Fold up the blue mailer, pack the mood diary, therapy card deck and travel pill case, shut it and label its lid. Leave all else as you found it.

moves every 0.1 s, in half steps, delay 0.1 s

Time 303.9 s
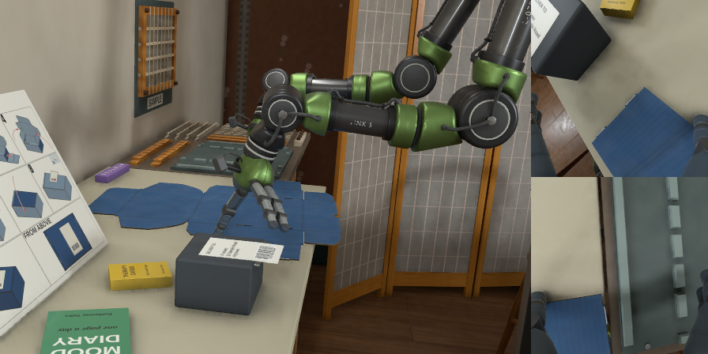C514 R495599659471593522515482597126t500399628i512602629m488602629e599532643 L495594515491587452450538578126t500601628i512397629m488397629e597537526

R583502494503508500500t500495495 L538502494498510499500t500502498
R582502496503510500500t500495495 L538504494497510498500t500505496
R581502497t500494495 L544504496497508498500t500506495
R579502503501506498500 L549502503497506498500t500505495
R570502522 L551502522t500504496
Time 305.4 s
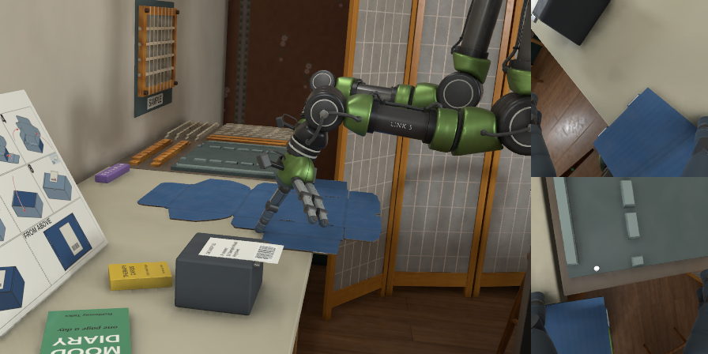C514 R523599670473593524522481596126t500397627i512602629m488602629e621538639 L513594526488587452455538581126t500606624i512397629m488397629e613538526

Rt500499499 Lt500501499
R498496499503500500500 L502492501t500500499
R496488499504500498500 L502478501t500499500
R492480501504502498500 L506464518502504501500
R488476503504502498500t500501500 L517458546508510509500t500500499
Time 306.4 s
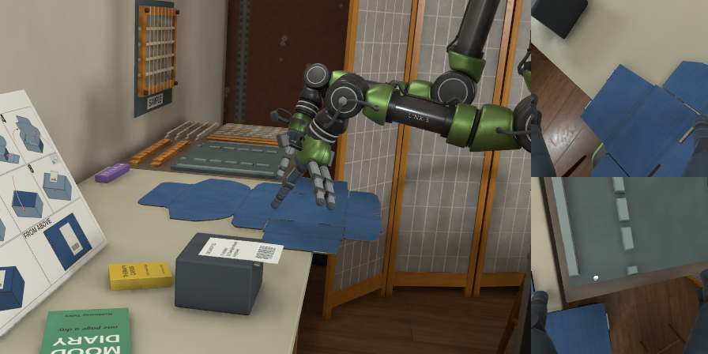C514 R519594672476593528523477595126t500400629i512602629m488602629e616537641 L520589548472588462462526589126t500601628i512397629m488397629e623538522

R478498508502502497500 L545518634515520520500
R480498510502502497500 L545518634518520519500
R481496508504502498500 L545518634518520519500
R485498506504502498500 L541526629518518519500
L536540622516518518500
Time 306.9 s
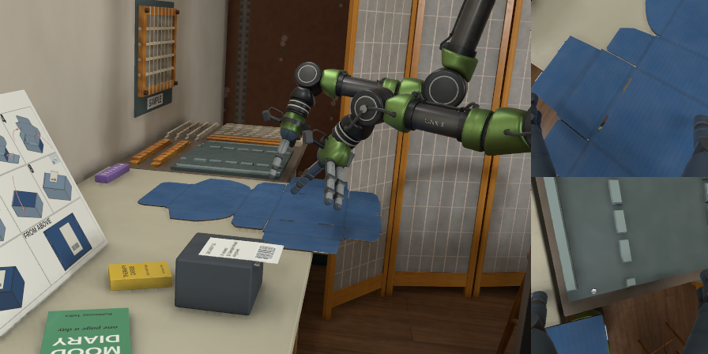C514 R515594674478593531524475594126t500400629i512602629m488602629e612536642 L528592573457587475471513595126t500601628i512397629m488397629e625537517

L526546599513516515500
L516542561
L507532526
L502526507
L502520501503502502500
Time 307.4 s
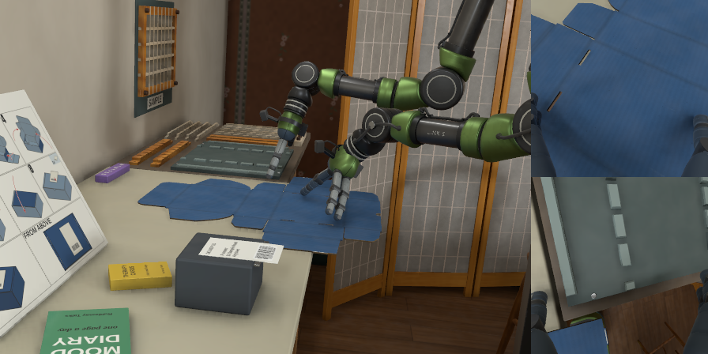C514 R514594674479592532524474593126t500400629i512602629m488602629e611536642 L532600588449585484478505597126t500601628i512397629m488397629e622538517

L503512500508500506500
L504508498510500510500
L504508498512500517500t500502498
L504510498514502518500
L504510498514502521500t500503498m500502502
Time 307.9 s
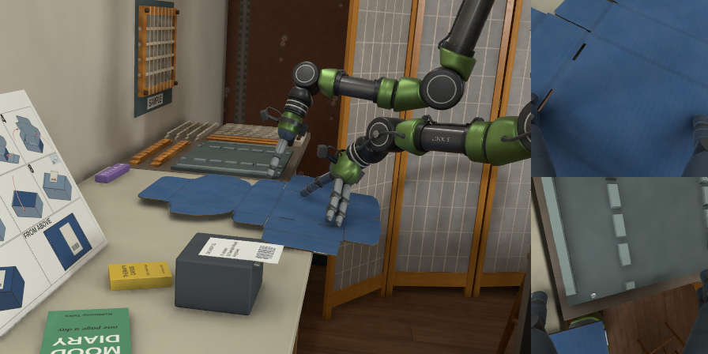C514 R514594674479592531524474593126t500400629i512602629m488602629e611536642 L532602589442581490479497598126t500601628i512397629m488395626e624537514

R498502486497498500500 L502510497512502517500m500503503
R492510461494498501500 Lt500502498m500504503
R487516432489496501500 L502510497m500505504
R483522408485496503500 Lm500506505
R476522395482496501500 Lt500499501m500506504
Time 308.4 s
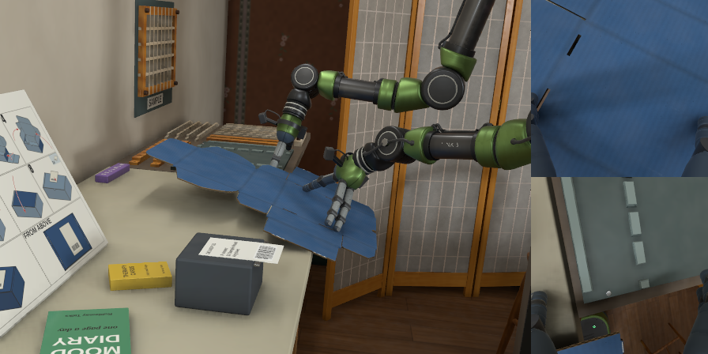C514 R512597665477594527523479595126t500400629i512602629m488602629e611536641 L532602589436577494480490598126t500604626i512397629m488395627e625537512

R466522384481496498500t500496497
R463512402485496496500 L498510499499500502500m500507505
R473504438t500496497 L497510500494500501500t500499501
R485496473494498501500t500498498 L497512500487498500500t500498502m500506504
L496512502484498500500
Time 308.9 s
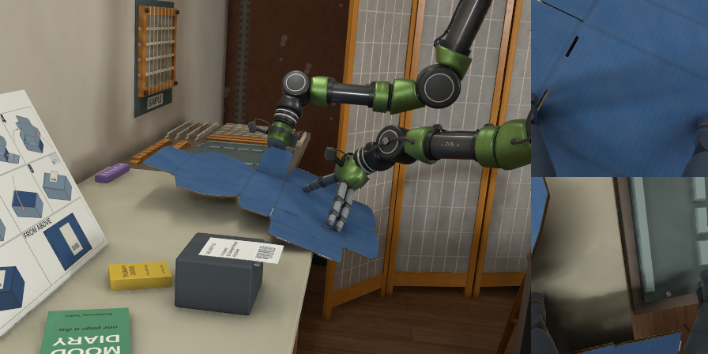C514 R506599648478596517520487597126t500397627i512602629m488602629e606535640 L532602588437577492478493597126t500605625i512397629m488397628e625537513

R497494498499498504500 L499512502481500498500t500497503
R500496497499500504500 L497514500478500498500t500496503
R501498498498500509500 L497516500475502496500t500496503
R504502498498500516500t500495495 L498518499472502496500t500496503m500502501
R510496497497498523500t500494494 L498520496472500496500t500497502
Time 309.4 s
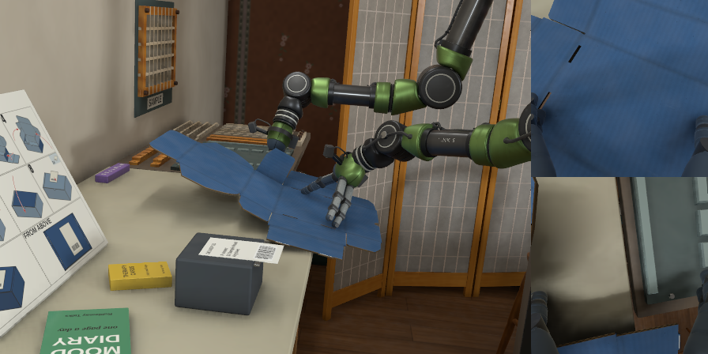C514 R506600648474595517521488597126t500400629i512602629m488602629e608535639 L532601589436576486479500598126t500603627i512397629m488402631e622537514

R518486494496496528500t500493494 Lm500499500
R523476493497494530500t500492493 Lm500498499
R527474491494494533500 Lm500498499
R529478492490492535500t500493492 Lm500499499
R529484492486488537500 Lt500500499m500499499
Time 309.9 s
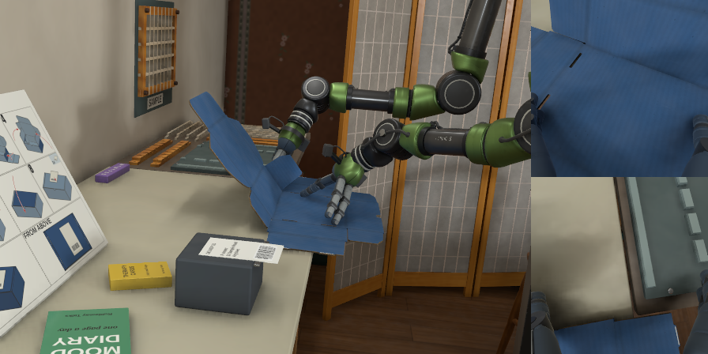C514 R508598648456589516521493598126t500398628i512602629m488602629e618537638 L531601590436575483479504598126t500601628i512397629m488399630e622537515

R528488494487486536500t500493492 Lt500501499m500499499
R525488494490488533500t500492492 Lm500499499
R523490493494492523500t500491491 L502518491485500496500t500502498m500499499
R521490493 Lt500502498
R517492495t500491491 Lt500502498m500498499
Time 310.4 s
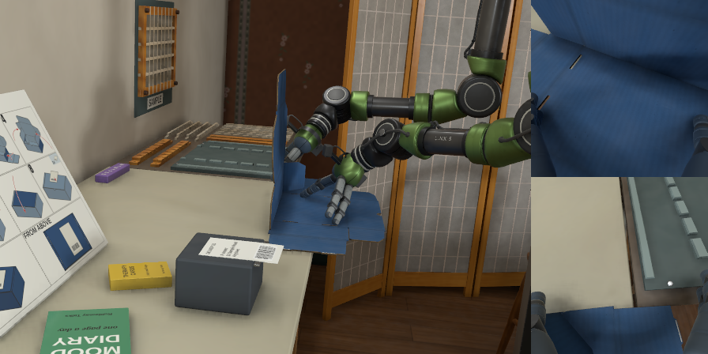C514 R512595647438578508515503599126t500399628i512602629m488602629e630538635 L532601589436575483479505598126t500601628i512397629m488399629e621537515

R514496495
R508498496t500491491 Lt500502498m500498499
R500500497500496497500t500492491 Lt500502498
R488502499501498488500t500493492 Lt500503498m500501500
R480502500507504475500
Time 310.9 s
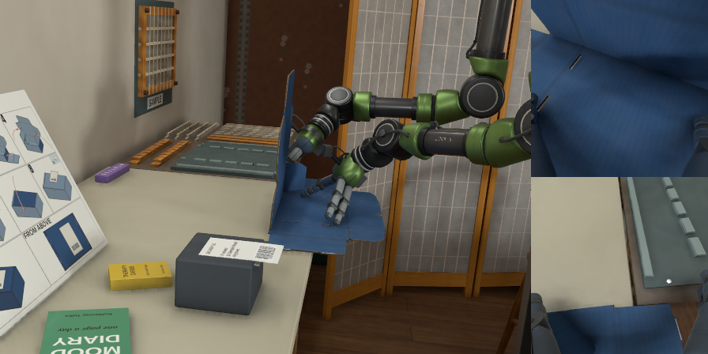C514 R512595647438578508516503599126t500394624i512602629m488602629e631538635 L532602589436575483479505598126t500603627i512397629m488396628e622537515

R473508505510508465500t500496495
R470518509508506463500t500498496
R478520521505504468500t500500498 Lt500499500
R494514536504502472500t500502500
R513502548504502472500t500496494 Lt500498501
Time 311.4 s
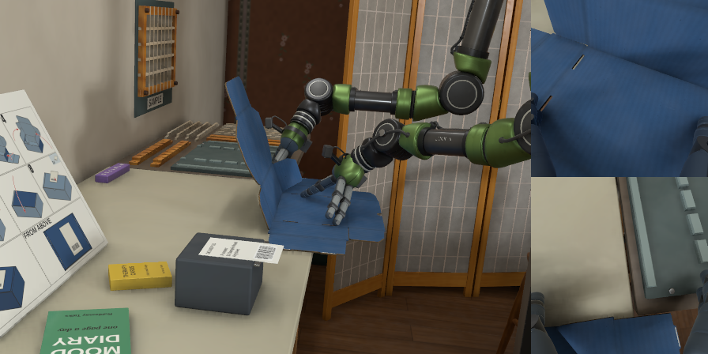C514 R508598649458590514520494598126t500401630i512602629m488602629e618537638 L532602588437575482478505597126t500604625i512397629m488398629e621537515

R526492551504502472500t500492491
R534484547504502472500t500489489
R539478544503502474500t500486487
R542474538501502473500t500485486 L501508496490500497500
R543474536501502473500t500487489 L502490494496498499500m500498498
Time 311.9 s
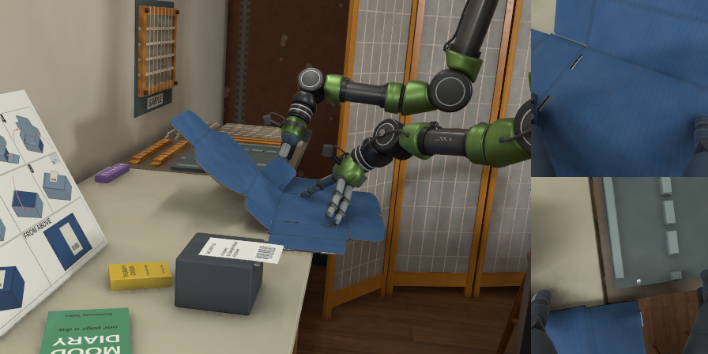C514 R515596658474595515519490598126t500403631i512602629m488602629e614537640 L532602589436575483479505598126t500603627i512397629m488398629e621537515

R536478528503502477500t500496496 L495480483498504493500
Rt500503502 L483478466500514484500
R512492507t500503503 L474480452500524474500m500499499
L464486442503532467500t500502498
Rt500499499 L457492438504538462500
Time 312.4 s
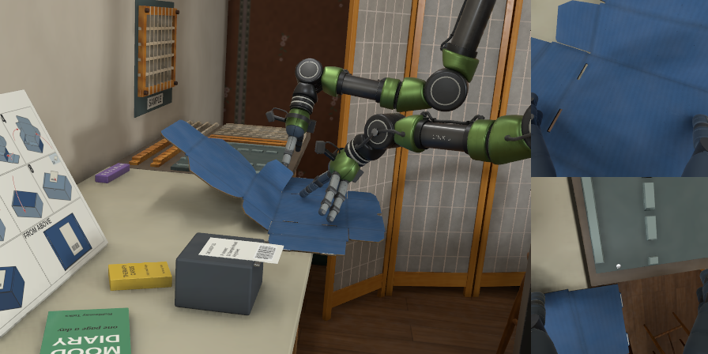C514 R520593663486598517519486597126t500397627i512602629m488602629e613536641 L528599582445583488489507599126t500601628i512397629m488399629e625537516

L449500439505542461500
L448506444505542461500
R501500498 L462516458505532471500
L480524477
L496532489
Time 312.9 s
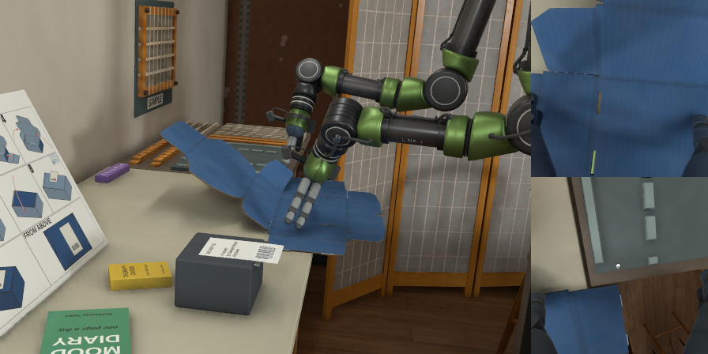C514 R520593663486598517519486597126t500398628i512602629m488602629e613536641 L519601572465594503516503599126t500601629i512397629m488399629e617538524

L502532497
L504528498
Lt500503498
hold
Lt500502498
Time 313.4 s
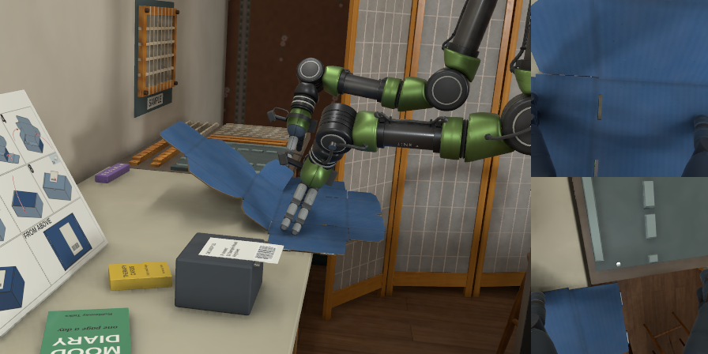C514 R521593662486598517519486597126t500398628i512602629m488602629e613536641 L519603572465594503516503599126t500605625i512397629m488397628e616538525

hold
Lt500498501
hold
Lt500499501
R498500499 Lm500501501
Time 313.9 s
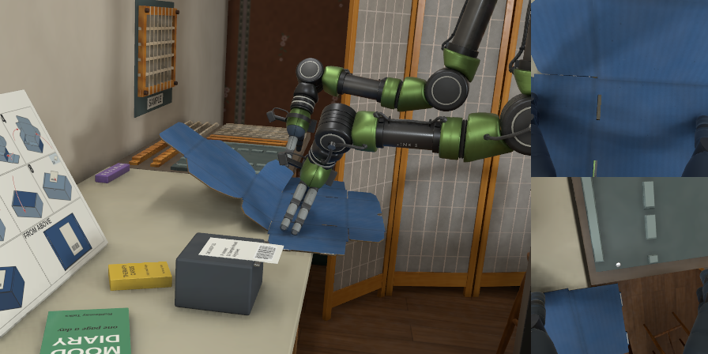C514 R521593663486598517519486597126t500398628i512602629m488602629e613536641 L519603573466594504516502599126t500604626i512397629m488396627e616538525

R497500498
Lt500498502m500502502
R498500499
Lt500497502
Rt500498499 Lt500497503
Lt500497503m500503503
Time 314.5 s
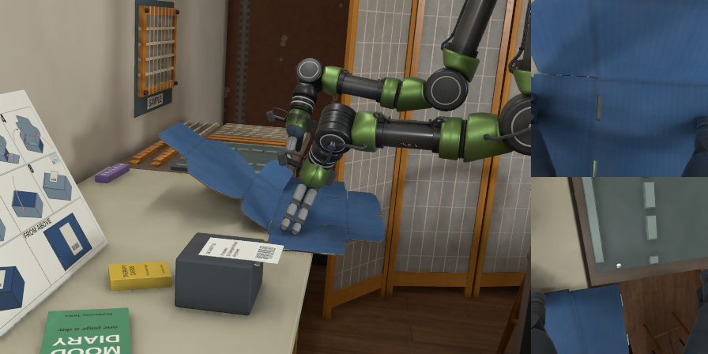C514 R520593663486598517519486597126t500397627i512602629m488602629e613536641 L519603573466594504516502599126t500604626i512397629m488396627e616538525

R500494490500498500500t500499499 Lt500497502m500504503
R502482471499494504500
R507474455501494508500 Lt500496503m500505504
R514472450501494511500
R515478448501498511500 Lm500505504
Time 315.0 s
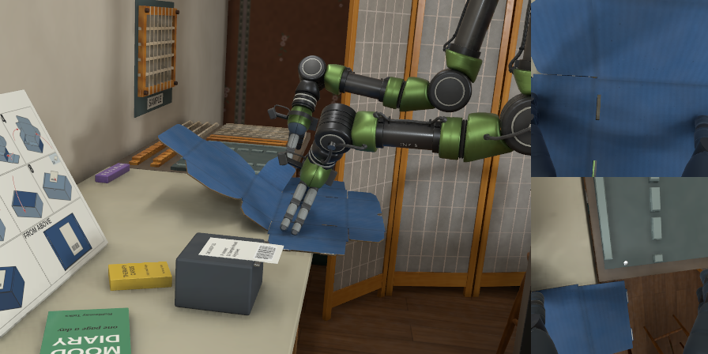C514 R521590657482597516517487598126t500397627i512602629m488602629e616537639 L519603573466594504516502599126t500603627i512397629m488396627e616538525

R508482451501498511500
R502488448501500511500 Lm500506504
R500494449501500511500
R498502448500500513500
R496512446500500513500 Lm500506504
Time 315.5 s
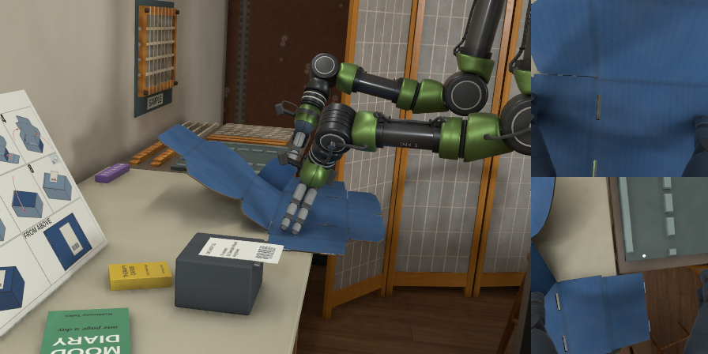C514 R522587647474595518518487597126t500398627i512602629m488602629e623538636 L519603573466594504516502599126t500603627i512397629m488397628e616538525

R492520448501500511500
R489526453501498508500 Lm500506504
R484532459
R478536467t500499499
R476532476
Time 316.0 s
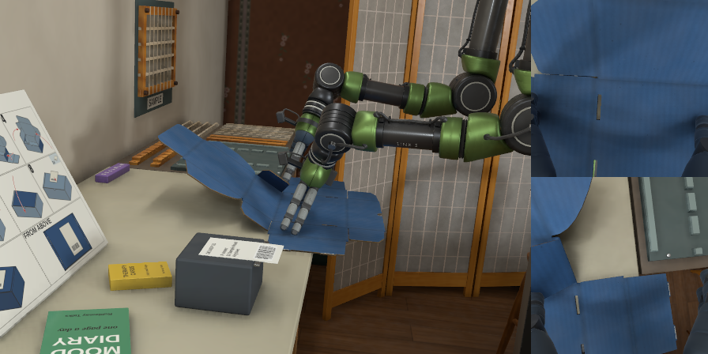C514 R519593638469593518518487598126t500397627i512602629m488602629e625538635 L519603573466594504516502599126t500603626i512397629m488397628e616538525

R481524485
R509508492500500503500
R554492496499500507500
R595482498497498510500 Lm500506505
R621480498496498512500t500498498 Lm500507505
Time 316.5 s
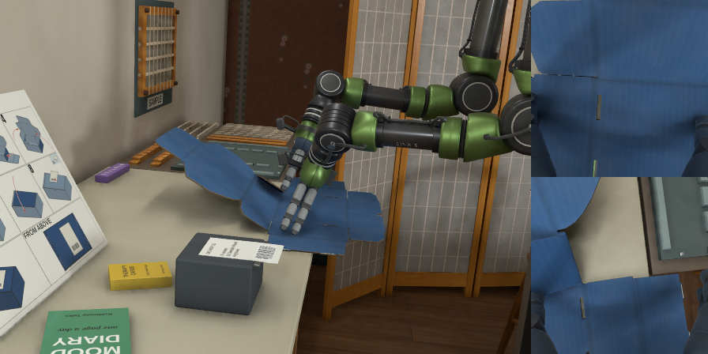C514 R524594636466592517518488598126t500397627i512602629m488602629e632538635 L519603573466594504516502599126t500603626i512397629m488397628e616538525

R626484495496496515500t500499499
R628494489496498515500
R628504483496498515500
R627510480497498513500 Lt500497503
R628512479497496513500
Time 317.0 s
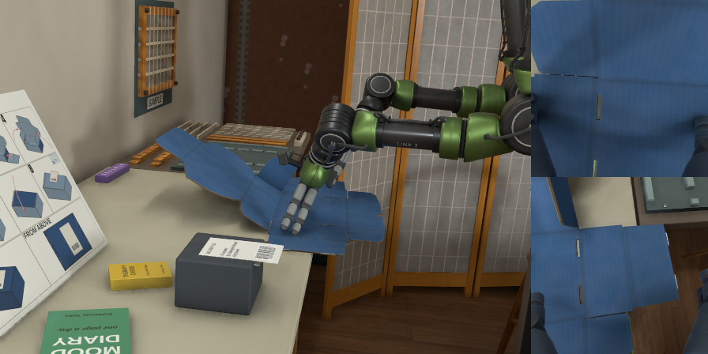C514 R550593633456589514517493598126t500397627i512602629m488602629e662533630 L519603572466594504516502599126t500604626i512397629m488397628e616538525

R627514480497496513500
R623522479496496515500 Lt500495504m500507505
R616536479496498515500 Lt500494505
R592560480496498515500
R555588485497498513500 Lt500494505
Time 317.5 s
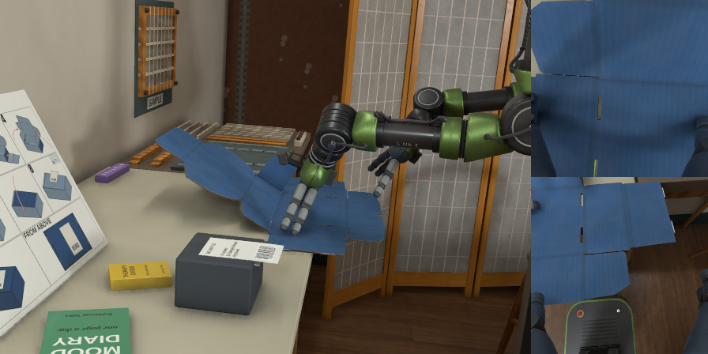C514 R575598628447584511515497599126t500397627i512602629m488602629e686520624 L519603572465594503516503599126t500604626i512397629m488398629e616538525

R507602491497498513500
R457596497497498513500
R435566502497498510500 Lt500494505
R448522502 Lm500506504
R474484500498498499500 Lt500493505
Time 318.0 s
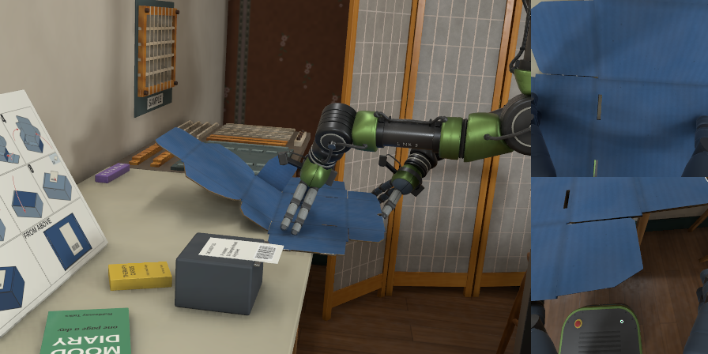C514 R570614628440579509514500599126t500397627i512602629m488602629e678525625 L519603572466594503516503599126t500604626i512397629m488398628e616538525

R496462499498500496500
R503450500498500493500
R500444500499500492500
R492438501499500489500
R484436500499500489500
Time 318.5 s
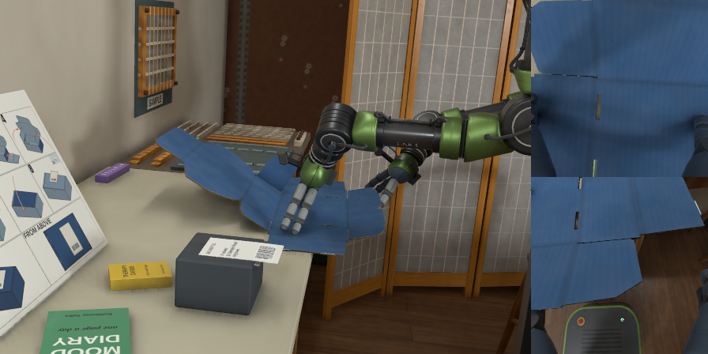C514 R570605628443582508513500599126t500398627i512602629m488602629e680524624 L519603573466594504516502599126t500602627i512397629m488397628e616538525

R475434503497500485500t500499499
R464438510496500482500 Lt500495504m500507505
R454444517496502479500
R447454525496502476500
R445464531495502473500t500498499 Lt500495504
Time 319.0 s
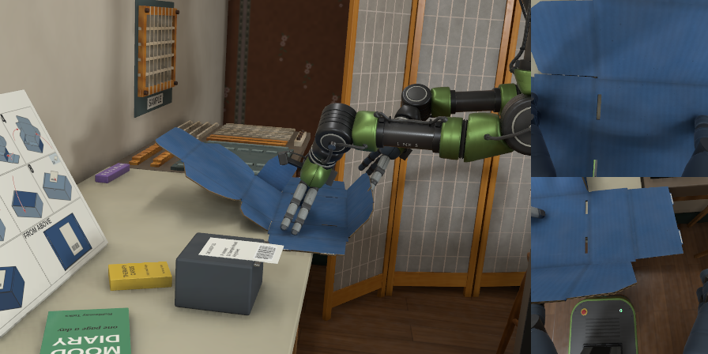C514 R563593630453588507513499599126t500398627i512602629m488602629e674528625 L519603573465594504516502599126t500603627i512397629m488397628e616538525

R444474535495502473500
R443482537498504473500
R440490537501506473500
R441498533504506472500t500503502
R442508526505506474500t500504503
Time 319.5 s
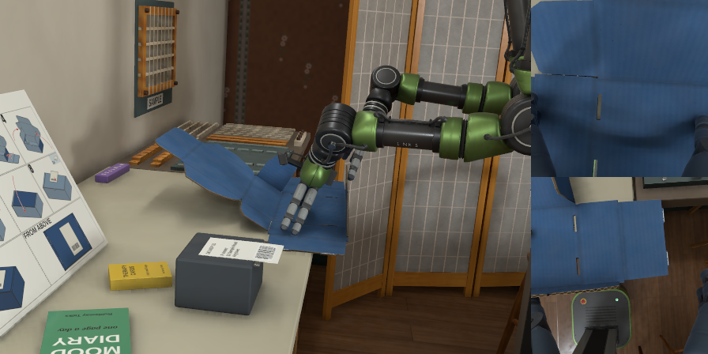C514 R554590636469595506513498599126t500393624i512602629m488602629e659534627 L519603573465594504516502599126t500603627i512397629m488397628e616538525

R451512517504504478500
R463514509504504485500t500504503
R475514506503504492500t500502501
hold
R500502500502502501500
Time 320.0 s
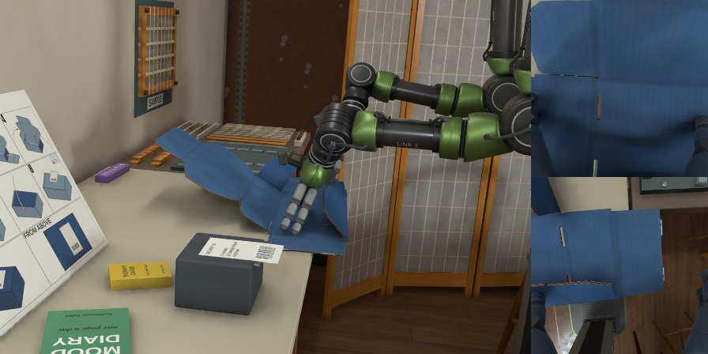C514 R547592639480598509514494599126t500399628i512602629m488602629e644537632 L519603573466594504516502599126t500603626i512397629m488397628e616538525

R522492497500502510500t500499499 Lm500508506
R543486503498502509500t500498498
R558488523501502493500
R562494544504502475500t500497497
R558506558506502464500
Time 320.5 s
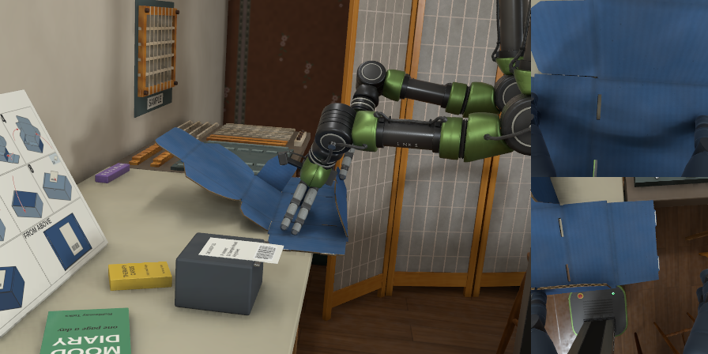C514 R555589642481598508514494599126t500400629i512602629m488602629e650536629 L519603573465594504516502599126t500603627i512397629m488397628e616538525

R551516565506502459500t500496497
R544526567508502458500t500496496
R534526557507500462500t500496496
R522518537505500474500
Rt500496496
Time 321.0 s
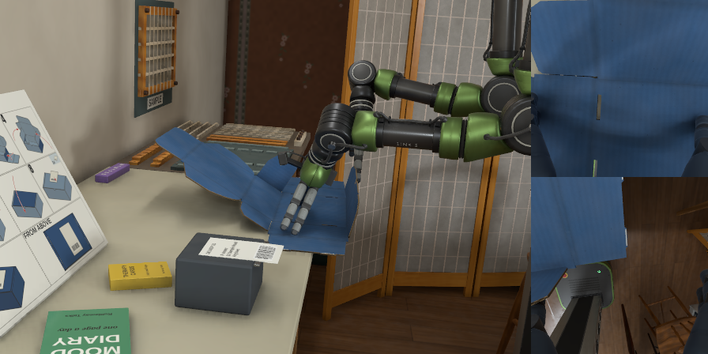C514 R565593653505599512513488598126t500399628i512602629m488602629e643537630 L519603573466594504516502599126t500603627i512397629m488397628e616538525

Rt500497498
Rt500498498
hold
Lm500509507
hold
R498502499
R496504499
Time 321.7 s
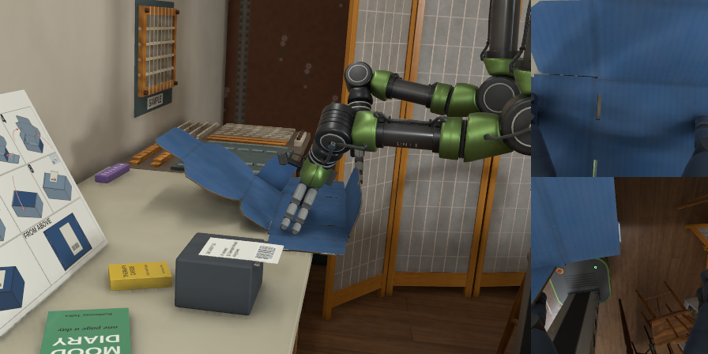C514 R565594654509599512512486598126t500399628i512602629m488602629e641538630 L519603573466594504516502599126t500603627i512397629m488397628e616538525

Rt500497498 Lm500510507
Rt500497497
R498500499t500497498
hold
Lt500494505
R496500499
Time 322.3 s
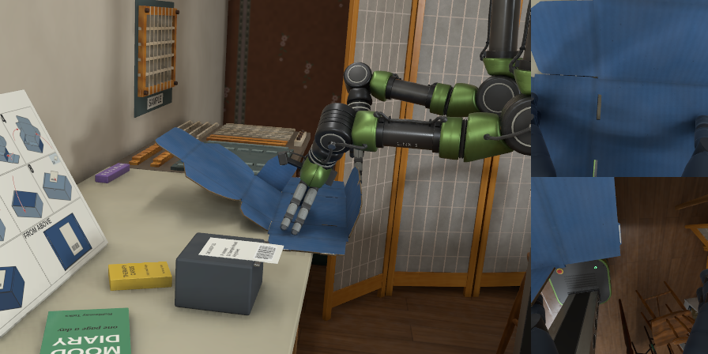C514 R565594655509599512512486598126t500395626i512602629m488602629e641538630 L519603573466594503516502599126t500603626i512397629m488397628e616538525

R476496501501500506500t500501501
R453492504501500508500
R438490497503500512500t500502501
R433490488502502514500
R439490475502502514500
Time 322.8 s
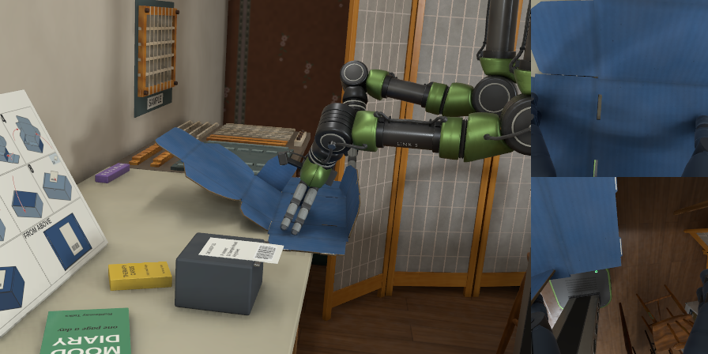C514 R558593655504599514513486598126t500397627i512602629m488602629e637538632 L519603572466594503516502599126t500604626i512397629m488398628e616538525

R444492464500500516500
R459492452502500514500
R472492445500500513500t500498498 Lt500493506
R483498438
R492506435t500497497
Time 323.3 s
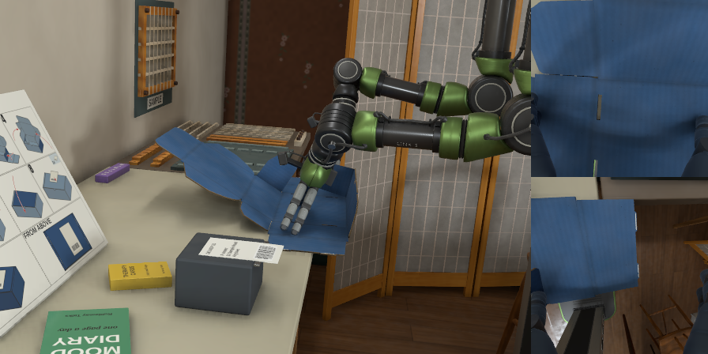C514 R548591647495599515514486598126t500399629i512602629m488602629e637538633 L519603572466594503516502599126t500604626i512397629m488398628e616538525

R502514436 Lt500492506
R513520439t500496496
R526524444t500495495
R535524452t500494495
R532518466t500493494
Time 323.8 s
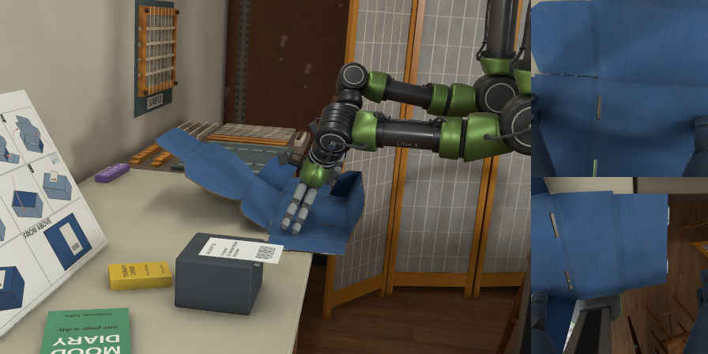C514 R550594634494599515514486598126t500400629i512602629m488602629e642538634 L519603573466594504516502599126t500603627i512397629m488398628e616538525

R520510480
Rt500496496
R501502496500500500500
hold
Rt500498498
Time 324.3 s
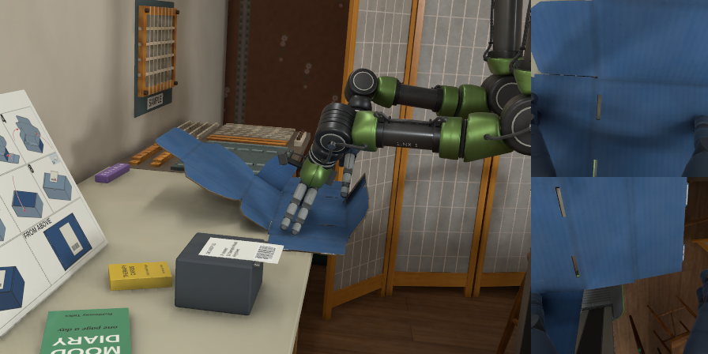C514 R553596631493599514515487598126t500395625i512602629m488602629e645537634 L519603573466594504516502599126t500603627i512397629m488398628e616538525

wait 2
R482484501500500503500t500509506i500491505m500491505 L510504490497496500500t500494505
R465466503499500504500t500514510i500487508m500487508 L513484480498492499500
R451450505499500507500t500513509i500487508m500487508 L513464454495492496500
R451444505499500507500t500512509i500488509m500488509 L504448427493494492500
R456440501499500507500t500512508i500488508m500488508 L495450402490496490500t500501499m500498499
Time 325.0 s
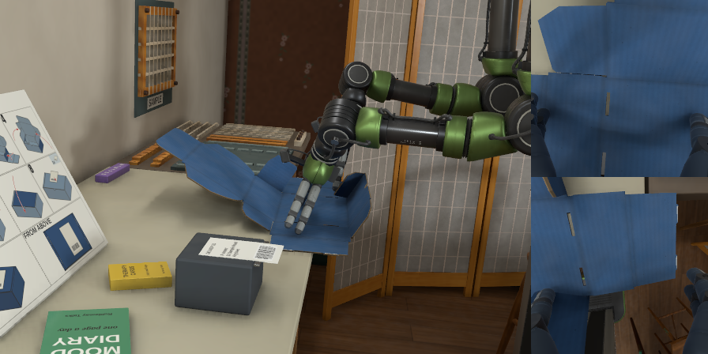C514 R547590631490599514515488598126t500410636i512588638m488588638e641538634 L520598566468595501513504599126t500597631i512397629m488406634e619538524

R461438498499498507500t500512508i500488508m500488508 L490466386489498489500t500505496m500493495
R467436494499498507500t500512507i500486506m500486506 L487480378489498489500m500492495
R469434491499498507500t500511505i500487504m500487504 L483486372490498487500t500504497m500494496
R473432486499500507500t500511503i500489502m500489502 L482486371490498487500
R476434479499500507500t500511501i500487501m500487501 L482486371490498487500t500501499
